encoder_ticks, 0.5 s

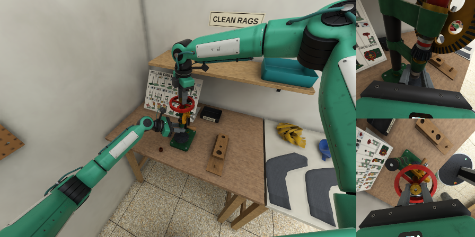R joints 118 16 -122 79 -58 74 122, 666 -72 329, 1 1 -100, -95 -32 -1, 29. L joints 43 17 -49 80 87 -48 -52, 668 -73 134, 18 -89 -41, -98 -20 0, 27. Torso joints 675. Head -5 42. Camera 140 -8 692, 74 -6 -67, -9 -100 0
3392,2228,660,2949,1384,2886,3441,29,2535,2236,1490,2954,3043,1498,1458,27,675,1993,2527

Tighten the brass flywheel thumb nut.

3429,2198,592,2944,1457,2852,3928,44,2538,2235,1487,2951,3041,1494,1467,0,674,1993,2527
